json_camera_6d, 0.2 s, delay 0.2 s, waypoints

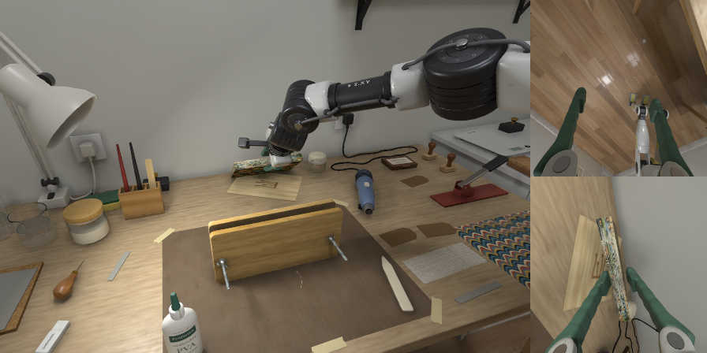R 10 -49 933, -18 20 96, -18 -97 17, 30. L -173 276 -107, 2 87 49, 48 -43 76, 124. Camera 517, -2 -87 -49
{"right": {"position": [0.010, -0.049, 0.933], "rotation": [-0.968, 0.140, -0.208, -0.177, -0.969, 0.172], "gripper": 0.030}, "left": {"position": [-0.173, 0.276, -0.107], "rotation": [-0.878, -0.219, 0.425, 0.478, -0.433, 0.764], "gripper": 0.124}}

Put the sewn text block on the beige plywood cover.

{"right": {"position": [0.014, -0.025, 0.932], "rotation": [-0.968, 0.141, -0.209, -0.181, -0.966, 0.187], "gripper": 0.050}, "left": {"position": [-0.173, 0.276, -0.107], "rotation": [-0.879, -0.219, 0.425, 0.477, -0.433, 0.764], "gripper": 0.124}}
